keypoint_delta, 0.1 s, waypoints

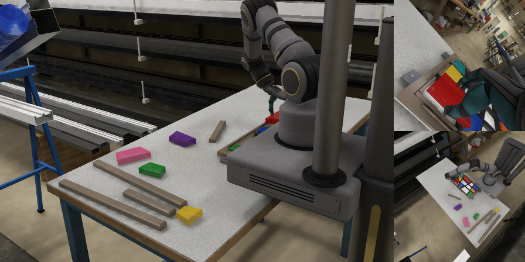R 272 518 1333, 0 100 -1, 79 0 -62, 45, tips 13 11 105, 18 68 105, 4 69 106. Base. Camera 575, -2 39 92, 100 4 0

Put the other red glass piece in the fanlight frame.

R500502501511501490488501510t501514498i500491499m500494499 B500500500
